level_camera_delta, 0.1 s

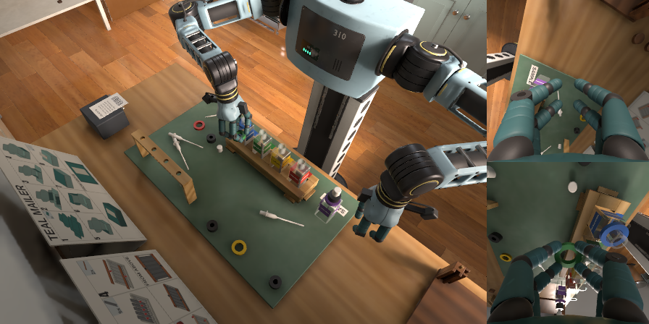R -13 701 583, 19 97 -14, 50 2 86, 17, tips 19 -16 130, 19 17 130, -19 17 130, -19 -17 130. L 278 634 268, 0 100 0, -35 0 -94, 16, tips 19 17 131, 19 -16 131, -19 -16 131, -19 17 131. Base. Camera 1659, 0 83 56, 100 -1 0

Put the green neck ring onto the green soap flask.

R558485521496500490485t499507497i500489496m500488496r500511496 L500500500500500500500t500500499i500500500m500500500r500500500 B500500500
